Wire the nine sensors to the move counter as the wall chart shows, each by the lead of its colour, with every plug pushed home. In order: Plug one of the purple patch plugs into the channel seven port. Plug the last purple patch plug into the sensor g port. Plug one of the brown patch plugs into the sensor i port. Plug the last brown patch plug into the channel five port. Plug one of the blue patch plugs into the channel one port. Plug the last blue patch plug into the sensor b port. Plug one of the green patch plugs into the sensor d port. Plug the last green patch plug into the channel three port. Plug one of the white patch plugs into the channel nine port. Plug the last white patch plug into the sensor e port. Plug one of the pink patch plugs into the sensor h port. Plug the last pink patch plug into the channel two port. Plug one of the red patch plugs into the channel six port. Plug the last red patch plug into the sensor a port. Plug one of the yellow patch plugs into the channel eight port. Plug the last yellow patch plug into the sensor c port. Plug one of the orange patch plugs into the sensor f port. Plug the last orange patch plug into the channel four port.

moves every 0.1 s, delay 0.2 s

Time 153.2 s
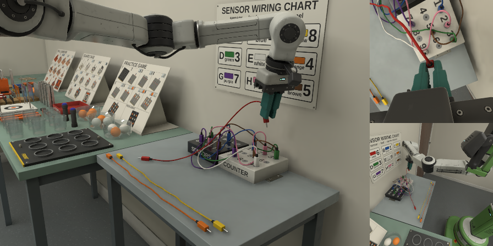C516 R554559464490596526593500537011e480503465

R505521503515501506500
R504526501514501505500
R502532500509500503500
R500535500
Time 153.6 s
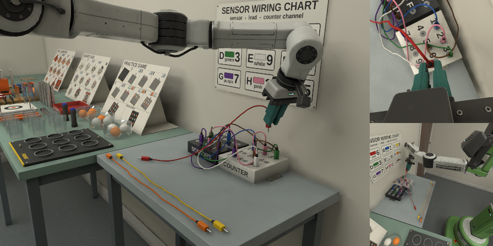C516 R557567467481587547593500536011e488504456

R499529500
R500521500
R501516499
R500515500
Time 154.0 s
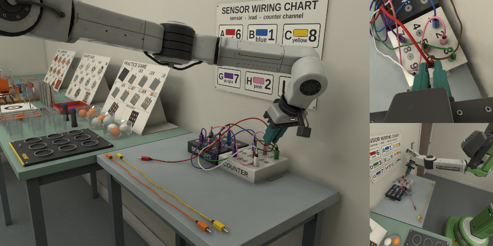C516 R557581467480584551593500537011e490511452

R500512499
R500509500
R500505500
R499503501
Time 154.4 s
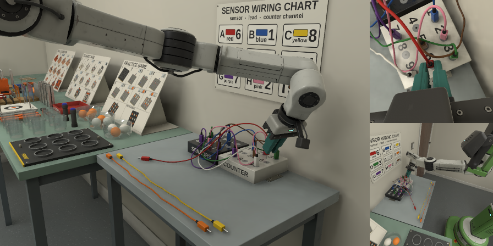C516 R557586466480584551593500536011e490514450

R499503500
R499505500
R500507500e502500497
R500510500
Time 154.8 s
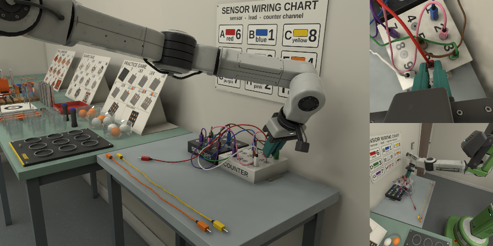C516 R557588467480584551593500537011e490515449

R500511501
R500511501
R499510501
R499505501
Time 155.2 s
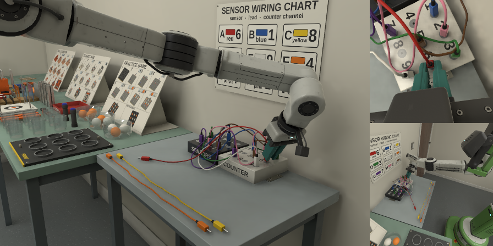C516 R557591467480583551593500537011e491515447

R499502501
R499499501
R499498501
hold
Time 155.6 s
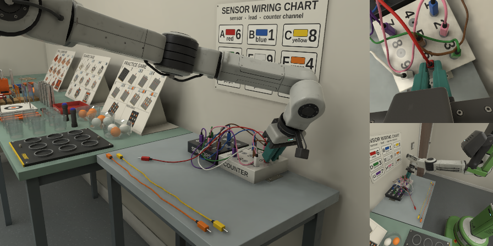C516 R557591467480583551593500536011e491516448

hold
R500498501500500500514
R500498501500500500510
hold
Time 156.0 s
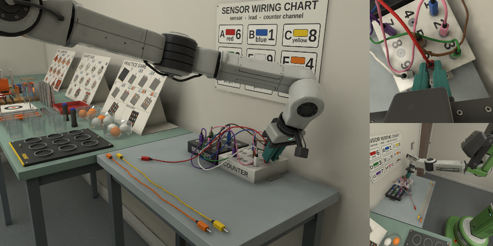C516 R557591467480584550593500536011e491516449

hold
hold
hold
R500495498
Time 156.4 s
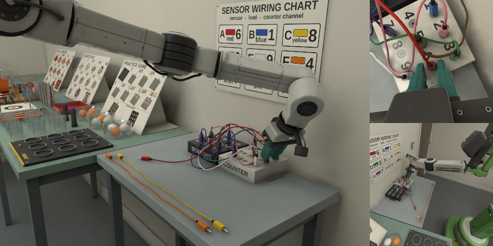C516 R557591467480584551593500536021e491515449

R500486496
R497475495500502500500
R490464496500507500500
R485463498500515500500e477480536
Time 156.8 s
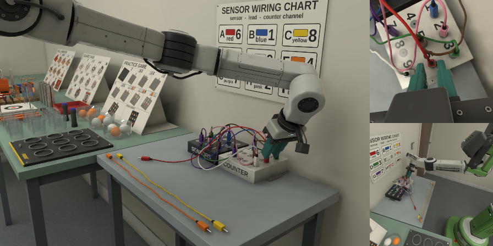C516 R556583465482584551594500534021e490513451

R483473501499525500500e471482539
R482482503498532501500e463486540
R479485504497535501500e457486540
R476487505497535501500e453485538
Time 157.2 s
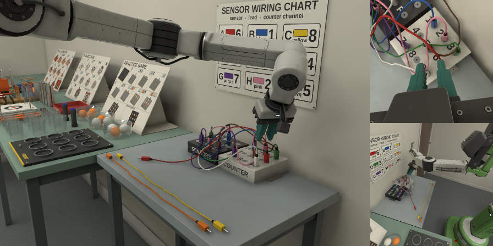C516 R550573466499585553600500502021e477506468

R473488507496534501500e447486536
R471490509494534503500e443490532
R467492511493534504500e441490527
R464494512492533506500e438494523
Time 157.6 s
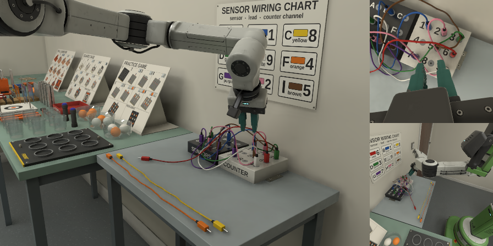C516 R539568468522588543588500453021e455500483

R460496514491533508500e438507516
R458499516491532510500e441509511
R455501517491531512500e450512505
R453504518492530515500e460511502
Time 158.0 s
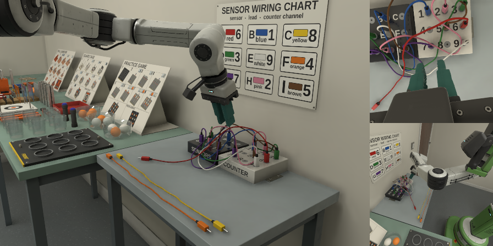C516 R522566474527594519556501417021e429501491

R450507519493529518500e472503501
R449510520495527522500e487496501
R449512521496524525500e496500500
R451515520498521528500e506500500
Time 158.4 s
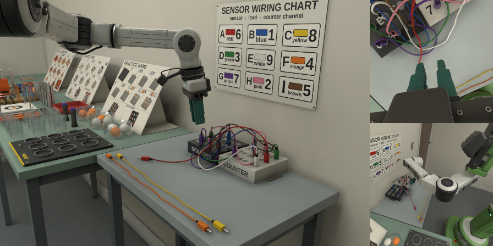C516 R502569482506600502517501401021e416502491

R452518518500519530500
R456520517502516532500
R460521516504512533500
R466521514506509534500e547496495
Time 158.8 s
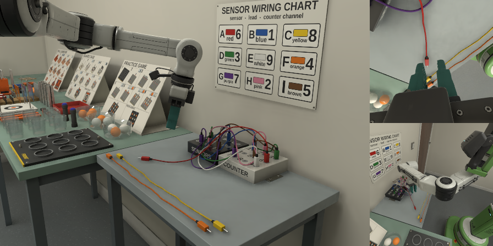C516 R481576490466594503488499401021e421502491

R471522512507507535500e560497490
R478522511508505532500e556507486
R483522509507503525500e542520485
R488521506505501516500
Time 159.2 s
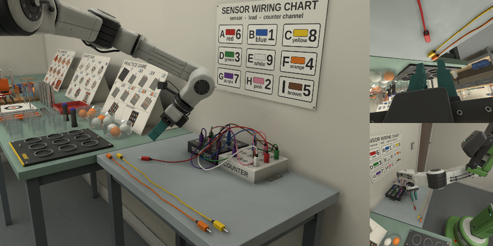C516 R468587496424563517478499403021e442502488

R493518503503501508500
R497513501
hold
R501502500
